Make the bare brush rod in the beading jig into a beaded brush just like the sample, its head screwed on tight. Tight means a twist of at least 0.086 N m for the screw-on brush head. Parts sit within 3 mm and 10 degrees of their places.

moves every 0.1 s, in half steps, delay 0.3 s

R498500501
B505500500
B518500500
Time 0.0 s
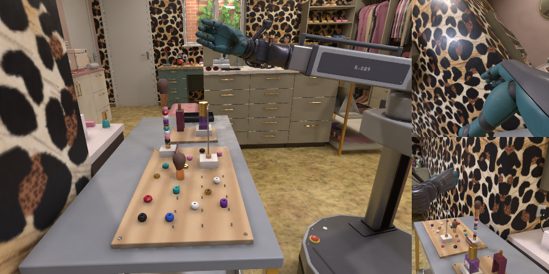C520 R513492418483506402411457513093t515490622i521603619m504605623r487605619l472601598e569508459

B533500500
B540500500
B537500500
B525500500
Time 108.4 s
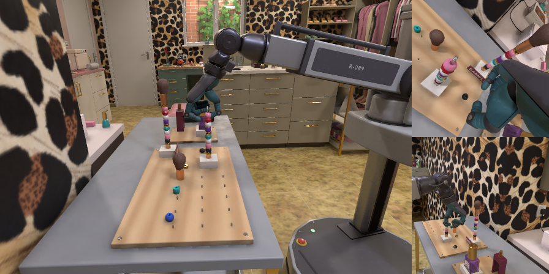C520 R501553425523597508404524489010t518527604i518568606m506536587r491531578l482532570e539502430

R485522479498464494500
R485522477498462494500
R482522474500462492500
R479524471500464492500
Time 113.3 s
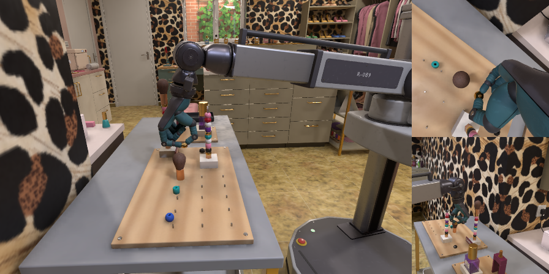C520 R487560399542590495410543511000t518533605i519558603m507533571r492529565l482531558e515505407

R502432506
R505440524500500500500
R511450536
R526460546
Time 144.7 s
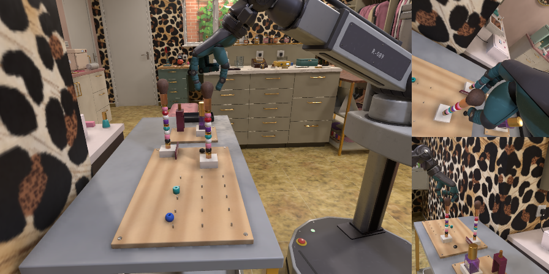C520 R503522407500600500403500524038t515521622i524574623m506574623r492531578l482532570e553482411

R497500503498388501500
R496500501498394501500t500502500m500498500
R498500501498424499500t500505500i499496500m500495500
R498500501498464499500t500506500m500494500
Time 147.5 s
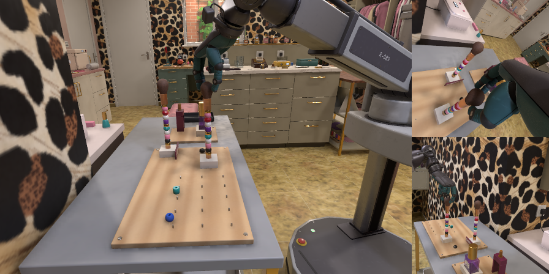C520 R503523407501600500425500566036t515523622i524574623m507573623r492529570l484531560e549481401

R499498502499384502500i499500500r500501503l500500502
R497498503498386501500r499501503l500501506
R497500503498388499500
R496500501496392499500t500501500m500499500r500501502l500501504
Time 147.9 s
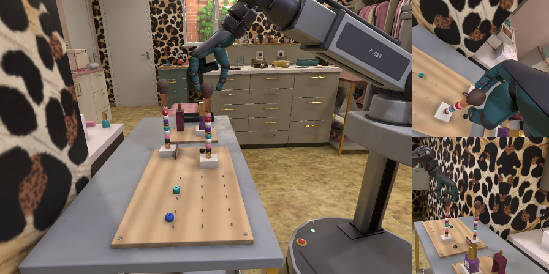C520 R503523407501600501401501490038t515522622i524574623m507574623r492530575l482531565e552482420

R496498501496424499500t500504500i500496500m500495500
R498500501498464499500t500505500m500495500
Rt500504500i500496500m500495500
R498500501500504500500t500501500i500496500m500499500
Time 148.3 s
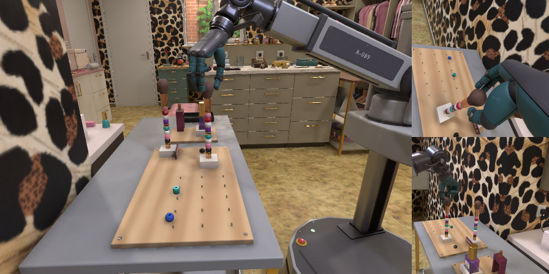C520 R503522407500600501436500423037t515522622i523574623m507573623r491531579l482532570e540481432

R498500501500538500500t500502499i500501500m500498499
R498502501500578500500t501510497i500497499m499494498r500499496l500500498
R500500500500604500500t502517495i499494499m499491497l501499496
R500500500501612502500t502519494i499492498m499490496r500499496l502499496
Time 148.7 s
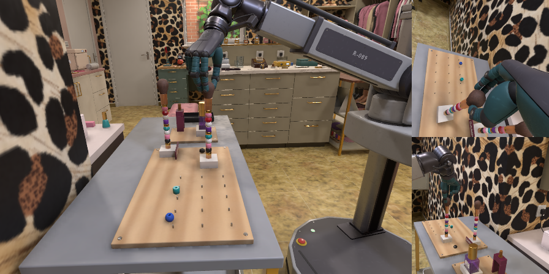C520 R503522407500600500439500421030t515524622i523569623m507570623r491532579l482532570e541481431

R500498500501616502500i499492499m500489497r500499496l502500496
R498498501501616502500i499491499r500499496l502500496
R496498501501616502500m500489497r500499496l501499496
R498498499502616501500i499492498r500499496l500499496
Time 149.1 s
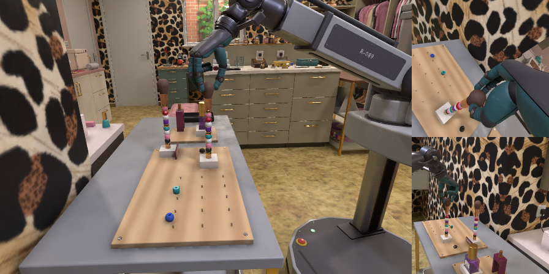C520 R503523407501600500402501481027t515527621i523569622m506569623r492531575l483531566e552482418

R498498499502616501500r500499496l500499496
R498498499502616499500t501515496i499494499m500491497l500500498
R498498501502606499500t500506499i500497500m500496499r500501500l500500501
R498498501502590499500t500499500i500500501m500501500r500501502l500500502
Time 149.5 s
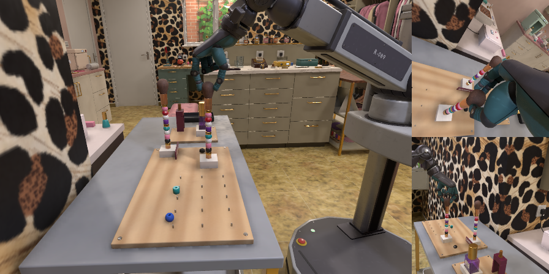C520 R503523407500600499426500568026t515527621i524568623m506568623r492529570l483530560e548481399

R498498501502554499500i500501500
R496498501501518498500i500501500m500501500
R499500502501478498500t500500499i500501499
R499500502499446498500t500498499i500503499m500502499
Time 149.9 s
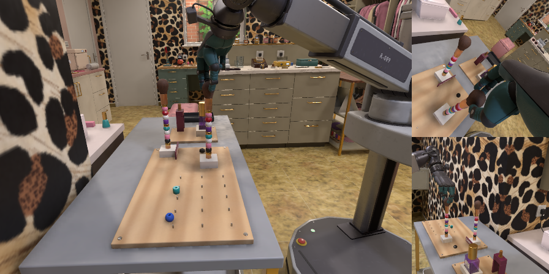C520 R503523407499600500477500597030t515525622i524569624m506570624r492530571l483530561e535480389

R501500502500418500500t500496500i500504499m500504499
R499500502500400500500i500503499m500503500
R499500502501424502500t500499501m500502500r500500503l500500503
R499498502499466502500r500500504l499502507
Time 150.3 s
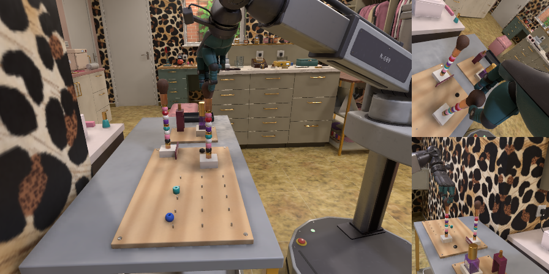C520 R503522407500600500456500590033t515524621i524572624m506571623r492530571l483530561e542480393

Rt500500501r500500504
Rr499501503l499501505
R498502501500498500500t500499500l500501502
R499502502500462500500r500501502l500501502
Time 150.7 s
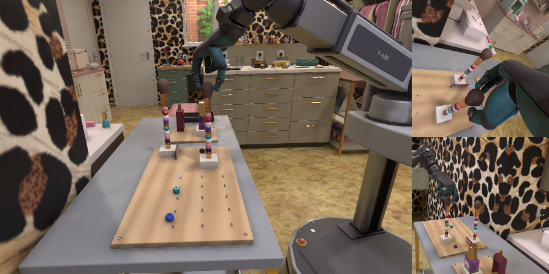C520 R503522407500600500423500563038t515522622i524574623m506574623r492530575l483531566e549481400

R499502502500418500500l500501502
R499500502500392500500
R499498502500386500500
R499498502498386501500l500500501
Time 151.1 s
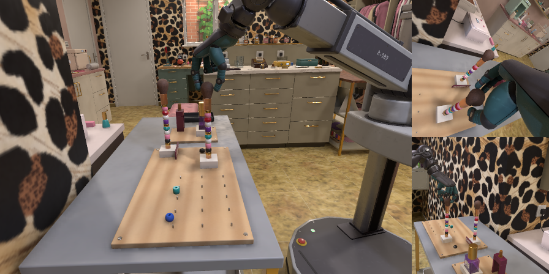C520 R503523407500600500413500549039t515521622i524574623m506574623r491531578l482532569e552481406

R499500502498384501500
R497500503498386501500
R497498503498392499500t500501500m500499500
R496498501498424499500t500505500i500496500m500496500
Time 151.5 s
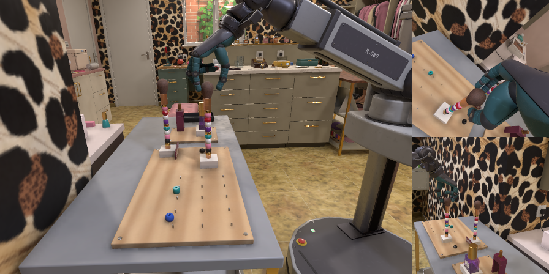C520 R503523407500600501408501461039t515521622i524574623m506574623r492531578l482532570e550481424

R498500501498464499500m500495500
Rt500505500i500496500m500495500
R500500500498506501500t500504500i500496500m500496500
R498500501500538500500t500506498i499498500m500498499r500500499l501500500
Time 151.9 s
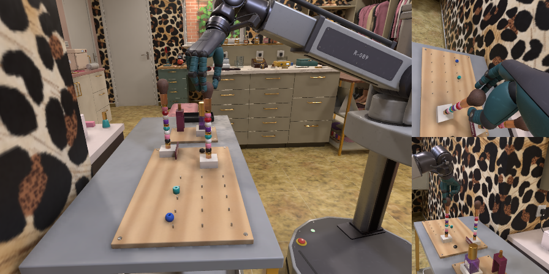C520 R503523407500600501442500419032t515524622i524571623m506571623r492531578l482532570e539481432

R498500501500576500500t501513496i499495499m500494498r500499496l501499497
R498500501500602500500t502519493i499492498m500491496l502499496
R500500500500614500500r500499496l502499496
R500500500501616502500t502518494i499490498m499489496r500499496l502499496
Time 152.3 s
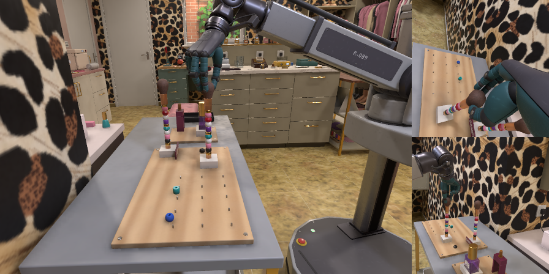C520 R503523407500600500429500430029t515526622i524569623m506570623r492531578l482532570e545481429

R498498499501616502500m499489497r500499496l501499496
R498498499502616501500r500499496l501499496
R498498499502616501500r500499496l501500496
R498498501502616501500r500499496
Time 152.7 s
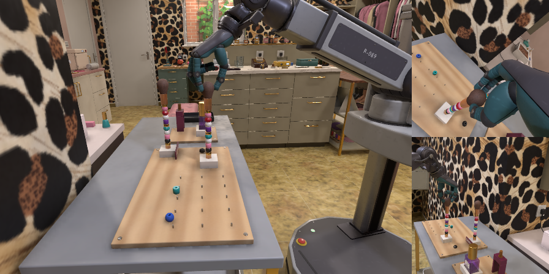C520 R503523407501600499400501502026t515528621i524569623m506569622r492530573l484531564e553482413

R498498501502616499500t502516495i499493499m500491497
R498498501502606499500t501507499i499497500m500496499r499500500l500500501
R498498501502590499500t500499500i500500499m500501500r500501502
R498498501501554498500i500501500
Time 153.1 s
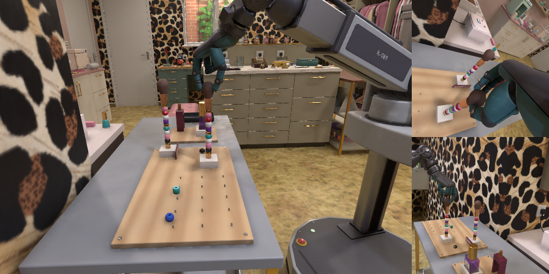C520 R503523407500600499434500575026t515528621i524568623m506569623r492529569l484530560e544481395

R496498501501518498500m500501500l500500501
R499498502502478499500t500500499i500501500
R499500502500446500500t500498500i500502500m500502500
R501500502500418500500t500497500i500503500m500503500
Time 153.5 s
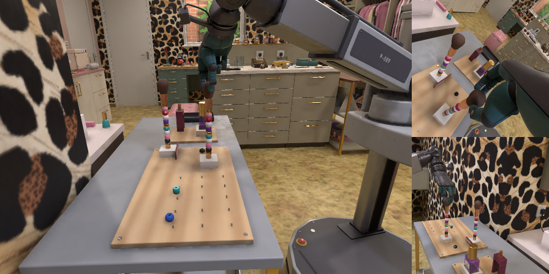C520 R503523407500600500480500598030t514525622i524570623m506571623r492529571l484530561e534480389

R499500502500398500500
R499500502500388500500t500498500r500500503l500500503
R499500502500384500500r499501503
R499500502498384501500r499501503l499502505
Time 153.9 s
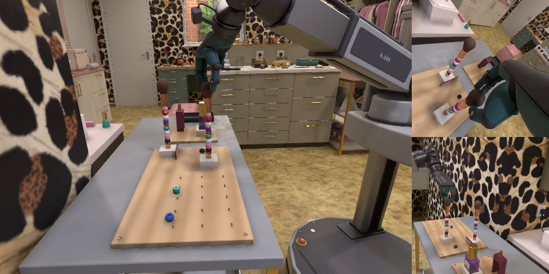C520 R503523407500600500441500580035t514523622i524573623m506573623r492529571l483530561e546481397

R499500502498382501500t501499500r499501503l499502505
R499498502498384501500r500501503l499501505
R496498501496386501500
R496500501496388501500r500500501l500501502
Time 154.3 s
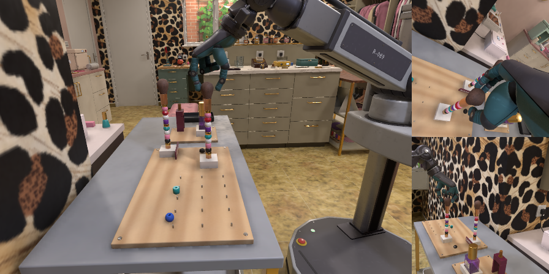C520 R503523407501600501401501511037t514522621i524573623m506574623r491530575l483531565e553482415

R497500503496392501500m500498500r500500501l500501502
R499498502498424501500t500504501i500496500m500495500l500501502
R499500502498464499500m500494500
Rt500504500i500496500
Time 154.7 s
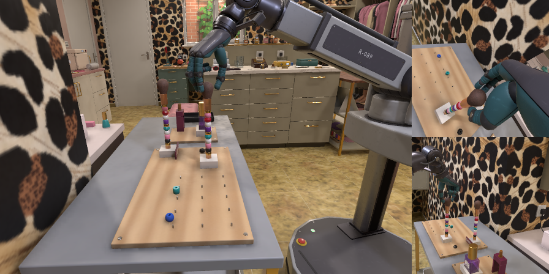C520 R503523407500600501424501435037t515521622i524573623m506574623r491531578l482532569e543481430

R498500501499504498500i499499500m500498499
R498500501500538500500t500510497i499496499m500495498r500499497l501500499
R498500501500578500500t501517495i499493499m500492497r500499496l501499496
R500500500500602500500t502519494i499491499m500490497r500499496l502499496
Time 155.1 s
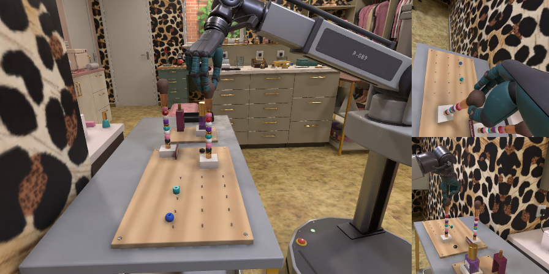C520 R503523407500600500442500419030t515524622i524569623m506569623r491531579l482532570e539481433

R498500499500612500500t502519494i499491498m500489496r500499496l502499496
R498500499501616502500i499490498m499488496r500499496l501499496
R498498501501616502500i499491498r500499496l501499496
R498498501502616501500m499489497r500499496l501499496
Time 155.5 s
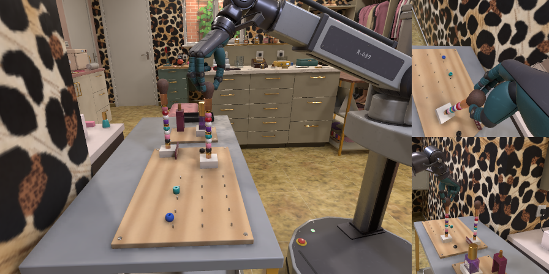C520 R503523407501600500408501461027t515527622i524568623m506568623r492530575l483531566e551482422

R498498499502616501500r500499496l501500497
R498498499502618501500r500499496l500500497
R498498501502616499500t502516495i499493499m500492497
R498498501502606499500t501507499i500497500m500497499r500500499l500500501
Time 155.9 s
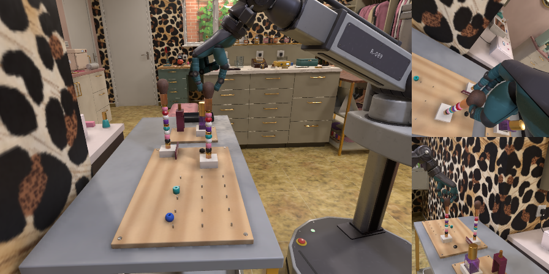C520 R503523407500600499409501542026t515526622i524567623m506567623r492529571l484530561e551481404

R498498501502588499500t500499500i500500499m500501500r500501502
R498498501501556498500i500500499
R498498501501518498500i500501500
R499500502501478498500t500500499m500501500
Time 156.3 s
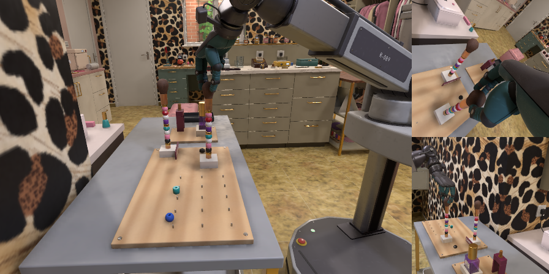C520 R503523407499600499465500594028t515526622i524568623m506568623r492528568l483530559e537480390

R499500502502448499500t500498500i500502501m500502500
R499500502500454500500t500496500i500504500m500504500
R498500501500478500500i500503500
R498500501t500498500m500503500r500501503l500500504
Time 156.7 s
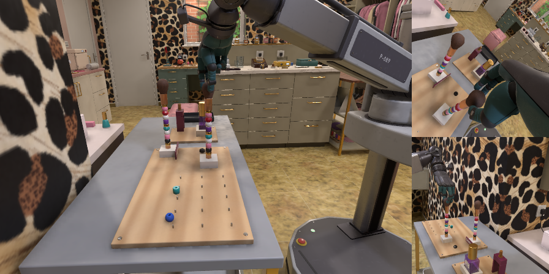C520 R503523407500600500469500595031t515524622i524570623m506570623r492529570l484530560e538480391

Ri499501500l500500505
Rr500500504l499501507
R499500502500496500500m501500499r499501503
R499500502500462500500r499501503
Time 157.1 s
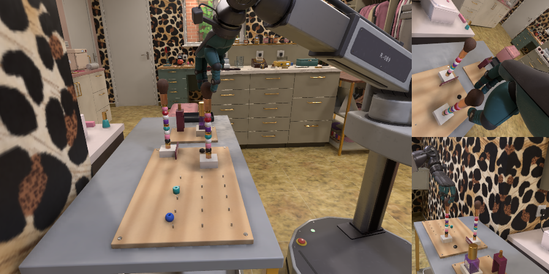C520 R503523407500600500455500589038t515521622i524573623m506574623r492530572l483530562e541481392

R498500501498420501500l500501502
R499500502498394501500r500501501l500501502
R499500502500386500500l500501502
R499500502500384500500l500501502
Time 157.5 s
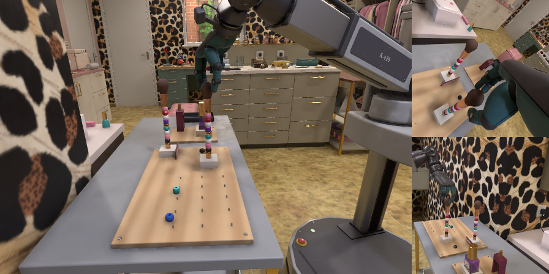C520 R503523407500600500432500574039t515521622i523574623m507574623r491531577l482531568e546481397

R499500502498384501500l500501502
R499500502496384501500
R497498503496386501500
R497498503498388501500
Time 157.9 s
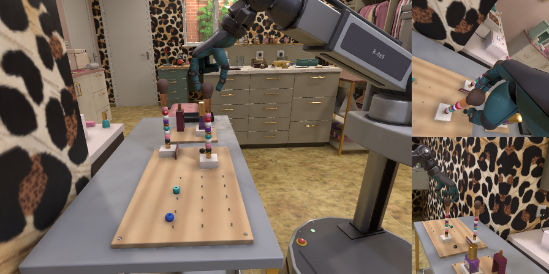C520 R503523407501600501401501511039t515521622i523574623m507574622r491532578l482532570e553482415

R497498503498392501500t500501500i500498500
R498500501496424501500t500504500i500494500m500496500
R498500501498464499500t500505500i500494500
Rt500505500m500496500
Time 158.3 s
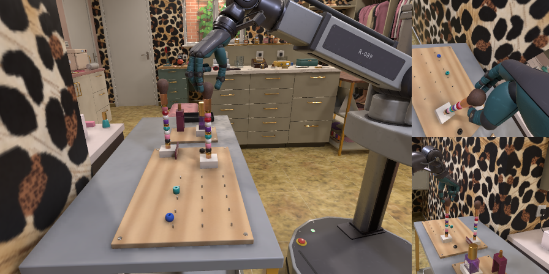C520 R503523407500600501424501435039t515521622i523574623m507574622r491532578l482532570e543481430

R498500501499504498500t500504500m500496500
R498500501498538501500t501504499i500496499m500498500r500499499l501500500
R498500501500578500500t501511497i499492499m499496499r500499496l501499497
R501502502500604500500t502517494i499490498m499493497l502499496
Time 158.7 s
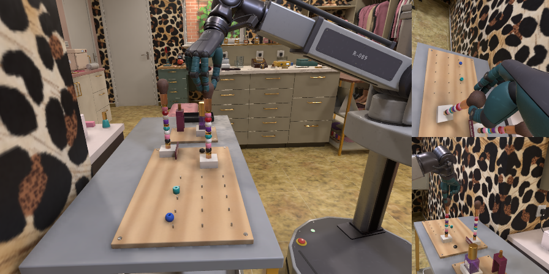C520 R503523407500600500442500418030t515524622i524568623m507570623r491532578l482532570e539481432

R500500500500612500500t502518494i499489498m499491497r500499496l502499496
R500500500501616502500t503519494i499488497m500490497r500499496l502500496
R498498499501616502500r500499496l501499496
R498498499502616501500r500499496l501499496
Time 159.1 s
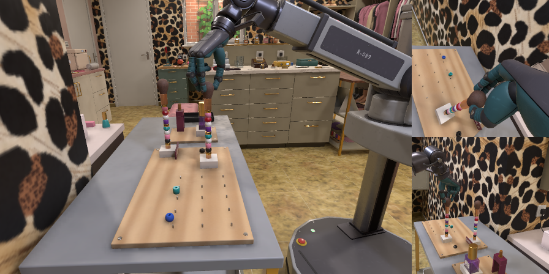C520 R503523407501600500408501462026t514526621i524566623m506569622r491531575l483531567e551482422

R498498499502616501500t503518495i498490498m500492498r500499496l501499496
R498498501502616501500t503517495r500499496
R496498501502616499500t502514496i498492498m500493498
R496498501502606499500t501506499i499496499m500497499r500500499l500500501
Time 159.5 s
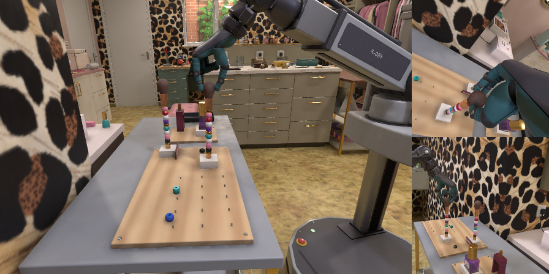C520 R503523407500600499414501551026t514526622i525566623m506568623r492529570l484530561e551481404

R498498501502590499500t499500500i501500500m500500499r500501502
R498498501502556499500t500499500m500501500
R498498501501518498500i500501500
R499500502501478498500t501499500m500501500
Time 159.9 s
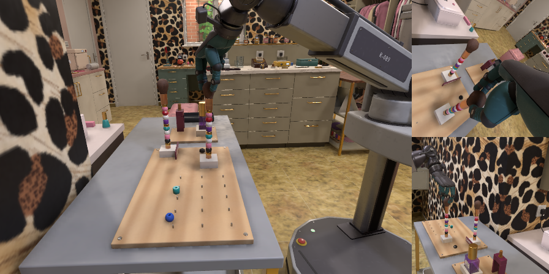C520 R503523407499600499465500594028t515525622i524566623m506569623r492529569l484530559e537480390

R499500502502446499500t501498500i499502500m500502500
R499500502500416500500t500496500i500504500m500504500
R499500502500396500500m500503500
R499500502500388500500t500499500i500504500m500501500r500500503l500500503
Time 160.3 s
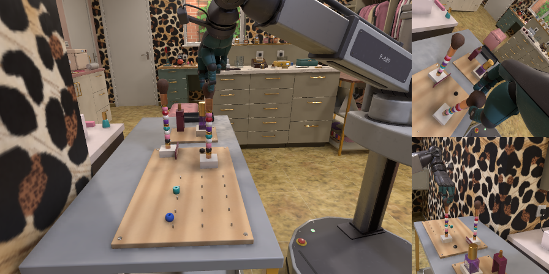C520 R503523407500600500463500593032t515523622i525568623m507571623r492530571l484530560e539480391

R501500502498386501500r500501503l499502506
R499500502498384501500i499502500r500501503
R499500502499384502500r499501503l499501504
R499500502499384502500r499501503l500500504
